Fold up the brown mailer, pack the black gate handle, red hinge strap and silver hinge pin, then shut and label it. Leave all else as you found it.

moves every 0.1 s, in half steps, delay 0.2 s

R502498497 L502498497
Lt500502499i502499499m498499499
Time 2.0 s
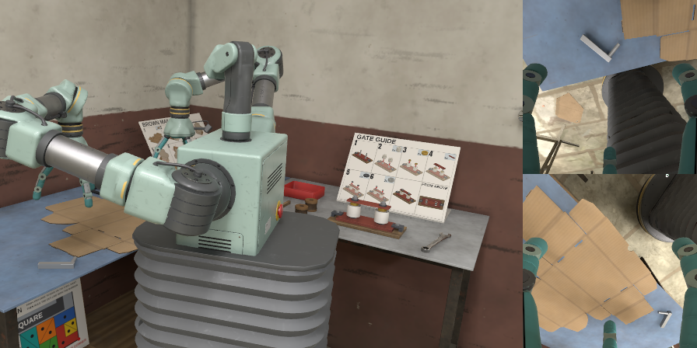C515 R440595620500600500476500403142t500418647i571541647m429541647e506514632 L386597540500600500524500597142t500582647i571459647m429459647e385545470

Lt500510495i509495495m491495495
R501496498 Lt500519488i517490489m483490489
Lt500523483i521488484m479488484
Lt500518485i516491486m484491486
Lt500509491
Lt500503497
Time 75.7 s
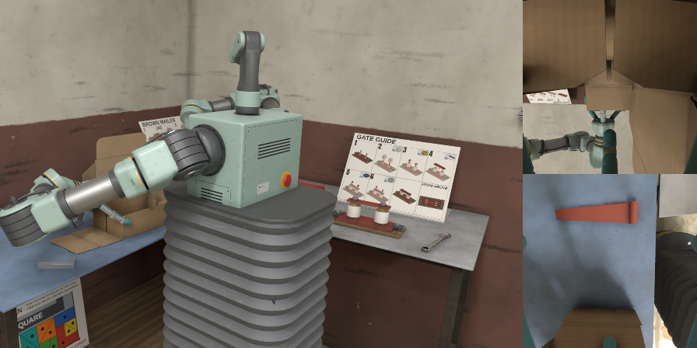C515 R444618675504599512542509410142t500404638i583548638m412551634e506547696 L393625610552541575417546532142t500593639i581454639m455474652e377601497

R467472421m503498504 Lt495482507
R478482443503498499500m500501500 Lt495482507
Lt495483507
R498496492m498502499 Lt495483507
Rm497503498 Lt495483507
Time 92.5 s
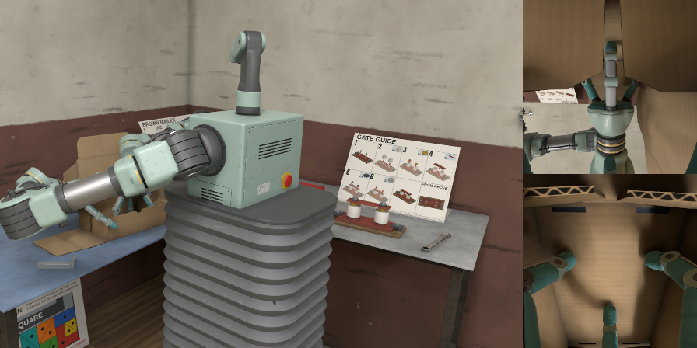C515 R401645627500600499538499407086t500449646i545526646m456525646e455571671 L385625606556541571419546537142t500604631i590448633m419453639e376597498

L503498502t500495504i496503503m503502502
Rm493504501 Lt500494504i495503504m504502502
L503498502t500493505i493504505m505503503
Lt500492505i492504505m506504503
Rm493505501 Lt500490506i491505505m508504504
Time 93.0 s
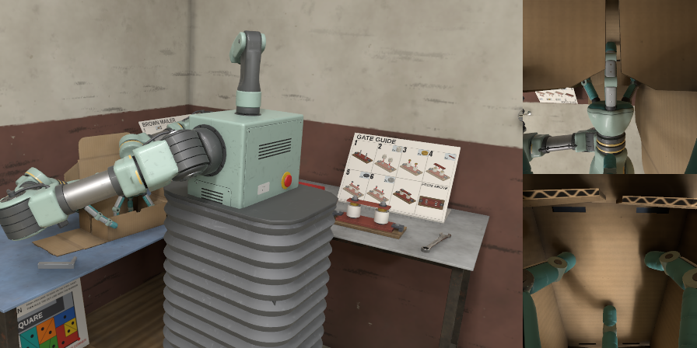C515 R401645627500600499538499407086t500449646i545526646m456525646e455571670 L385625606556542572419546537142t500601633i588450635m423456641e376597498

Rt500497501i492502502 Lt500485509i486508508m512507506
Li488507507
L506498506t499489507i491506506m505503503
L506498506t499485507i486510508m508505503
Rm492505501 L505498503t499484507i485511508m509505502
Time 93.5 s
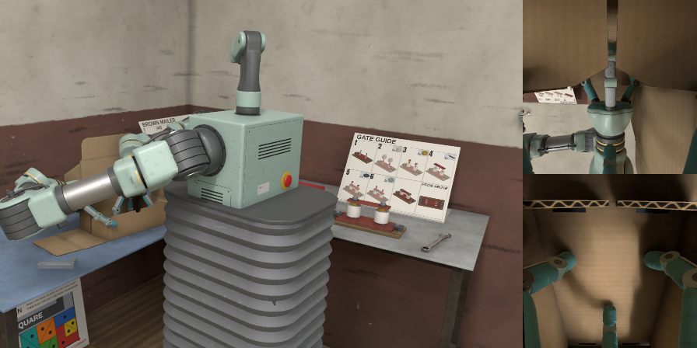C515 R401645627500600499538499407086t500449647i545526647m456525646e455571670 L385625605556542572419546536142t500595638i581453638m436463647e376597497

L505498503t499484507i484512508m509505502
L506498501t499484507i484514509m507504501
Rt500496500m492505501 L504498500t499484507i483515509m506503501
Ri492501501 Lt499483507i483516509m506503501
Lt499482507i482517509m505503501
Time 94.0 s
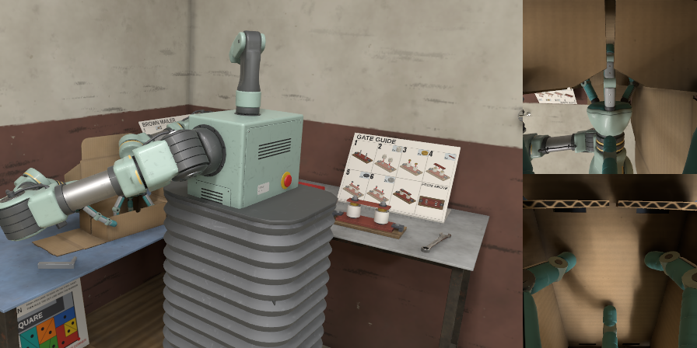C515 R401645627501600499538499407086t500450647i545526647m456525646e454571670 L384625605556542572419545537142t500593639i579452639m446469651e376597497

Lt499482507i482518509m505503500
Rm492506501 Lt499482507i482519509m503502500
Ri491501501 Lt499482507
Lt498481508i483520509
R504532500 Lt498481508
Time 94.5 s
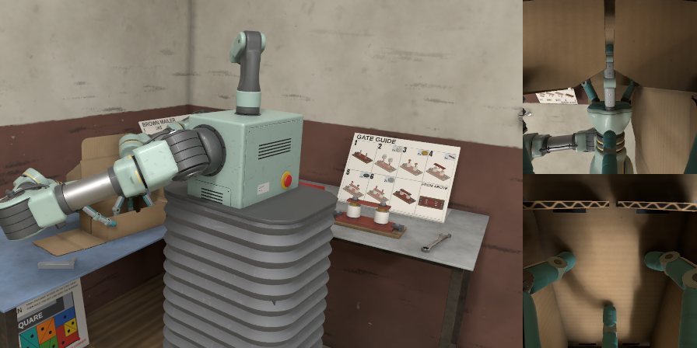C515 R401645627500600499538499407086t500449646i545526646m456525646e455571670 L384625605556542572419545537142t500593639i578452639m454473651e376597497

R504510500 Lt498481508
R504482500 Lt498481508i484520509
R506446501m492506501 Lt498481508i484521509
R506410501t500502500 Lt498481507
R510388506i505499500m504497500 Lt498481507i484522509
R516388509499500502500t500503500i505497499m500499499 Lt498482507
R536396521489488512500t500504500m507495499 Lt497482507i484523509
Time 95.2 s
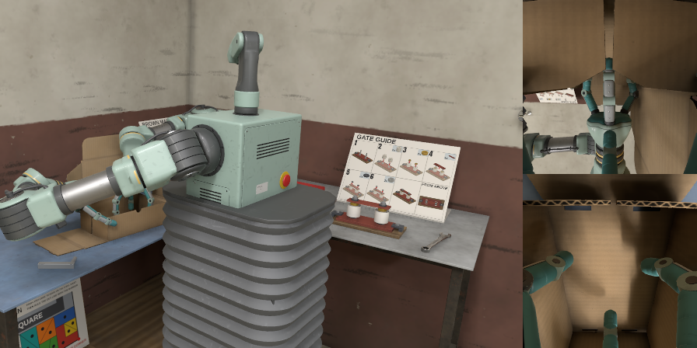C515 R402636627500600500537500407090t500447647i536527647m448531647e455566671 L384625605556541572419546537142t500592640i578452639m454473651e376597497

R561402531475474523500t500502500i499497499m500499500 Lt497482507
R582408543467464534500t500508499i490494498m509494500 Lt497482507
R590412552463464541500t500502500i501500500m502499500 Lt497482507
R587428573461476540500m504498500 Lt497482507i485524509
R577446598460492537500m502499500 Lt497482507
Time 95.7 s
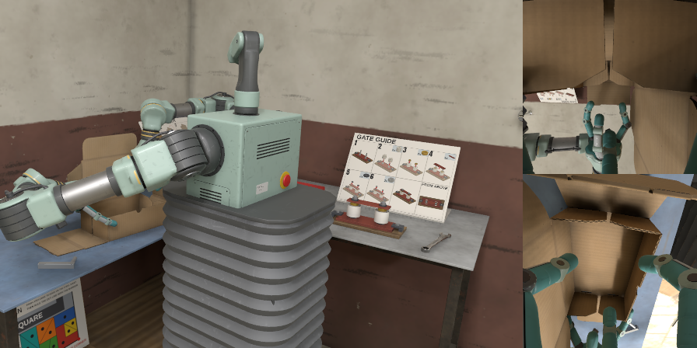C515 R411615632487598486551494414077t500454646i536521646m455525647e470556683 L384625605556541571419546537142t500592640i578452639m454473651e376597497

R562480621457512526500 Lt497482507
R547514634455526518500t500499500 Lt497482507
R544558616453530514500 Lt497482507i485524509
R548592585451524518500 Lt497482507i485525509
R557616542452512527500 Lt497482507
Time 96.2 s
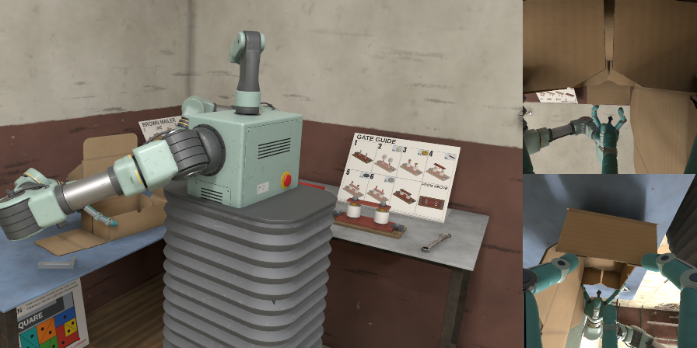C515 R425608654465584458552480417080t500452647i541524646m458524647e509566698 L385625605556541571419546537142t500592640i579452639m454473651e376597497

R560622512456504532500 Lt496482507
R546592497471502527500 Lt496482507
Lt496482507
R506512497 Lt496482507i484525509
Lt496482507
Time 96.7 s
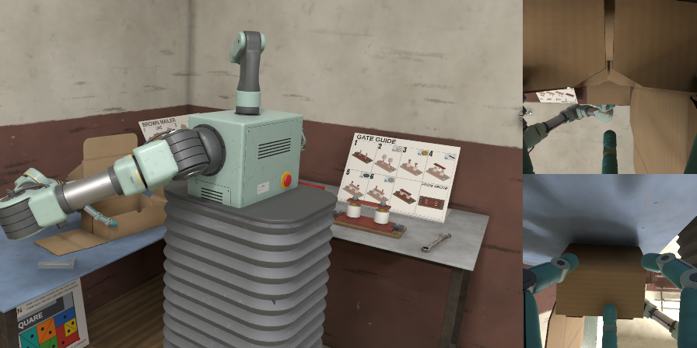C515 R435630661448560438551464422080t500452647i541524646m458524647e534584696 L385625605556542571419546537142t500592640i580452639m454473651e376597497

Lt496483507
Lt496483507
Lt496483507
Lt496483507
R500498496 Lt496483507
Lt496483507
Lt496483507
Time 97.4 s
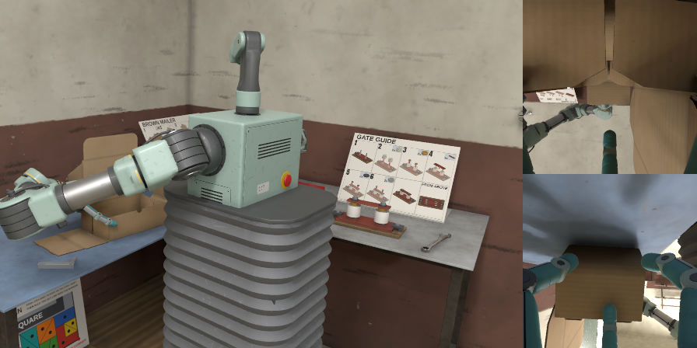C515 R435630661448559438551464422080t500452647i541524646m458524647e536585695 L385625605557541571419546537142t500593639i580453639m454473651e376597497

Lt496483507
Lt496483507i485526509
Lt496483507
R495498488 Lt496483507
R487496467500502500500e485500503 Lt495483507i484525509
R476496447 Lt495483507
R464496438 Lt495483507
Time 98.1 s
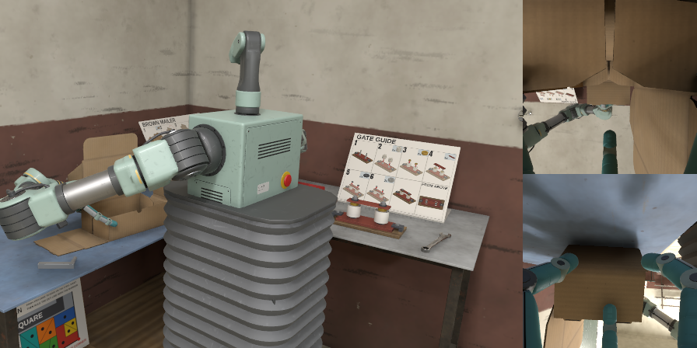C515 R435630660448559438551464422080t500452647i541524646m458524647e536585695 L385625605557541571419546537142t500593639i580453639m454473651e376597497

R457496438 Lt495483507
R456498440 Lt495483507
R459496444 Lt495483507
R461496447 Lt495483507
R466496455 Lt495483507
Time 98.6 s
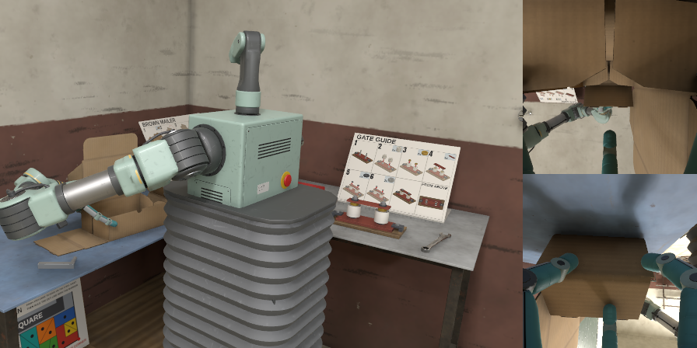C515 R427630648447559438551464422080t500452647i541524646m458524647e528587696 L385625605557541571419546537142t500593639i580453639m454473651e376597497

R474498462 Lt495483507
R479498472m500500499 Lt495483507
R488498481 Lt495483507
R492498486505502499500 Lt495483507
R494498490515502490500 Lt495483507
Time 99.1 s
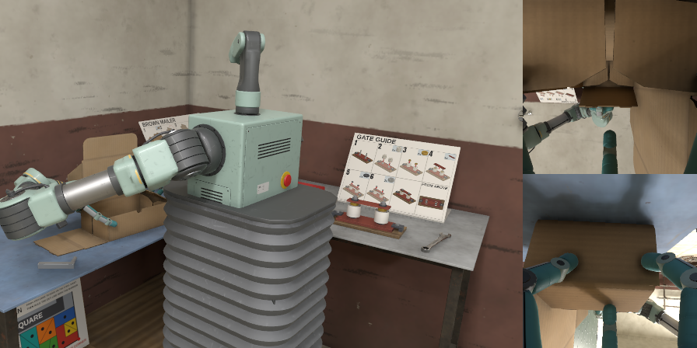C515 R420630640447559439551464422080t500452647i542523646m458524646e519589695 L385625605557542571419546537142t500593639i580453639m454473651e376597497

R494498490520502486500m500500501 Lt495483507
Ri498501500 Lt495483507
R499500495508500493500 Lt495483507
Rt500501500 Lt495483507
Ri498501501 Lt495483507
